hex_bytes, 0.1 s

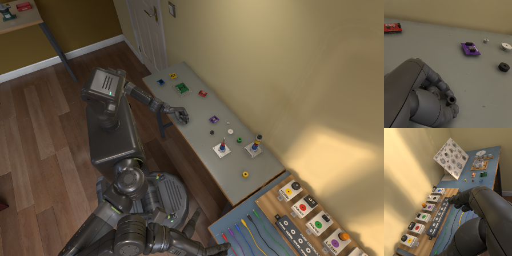R 50 641 95, 65 54 54, 62 4 -78, 96, tips 15 -12 123, 21 106 124, 4 106 125, -13 107 122, -28 104 102. L -48 1097 794, 51 68 -52, -72 0 -70, 3, tips 15 -33 124, 16 -59 126, 6 -44 74, -10 -40 65, -21 -39 59. Base. Camera 1962, -1 83 56, 100 1 0

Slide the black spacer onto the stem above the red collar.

800800800800800800000800800800800800800800800800800800800800800800800800800800800800FF77FF7EE7FD800800800800800800800800800800800800800800800
